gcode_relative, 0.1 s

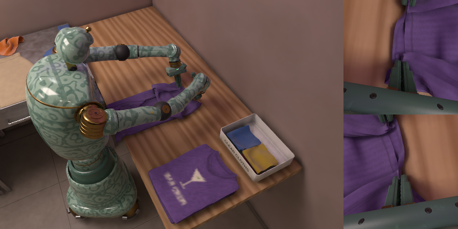R 649 -67 819, -6 39 -92, 100 2 -5, 4. L 646 66 818, -5 -39 -92, -100 7 2, 3. Base. Camera 64 -1000 1984, 28 58 -77, 88 -48 -3

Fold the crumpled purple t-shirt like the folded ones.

T1 G91 G1 X0.0 Y0.0 Z0.0 A0.0 B0.0 C0.0 S0.0
T2 G91 G1 X0.0 Y0.0 Z0.0 A0.0 B0.0 C0.0 S4.5
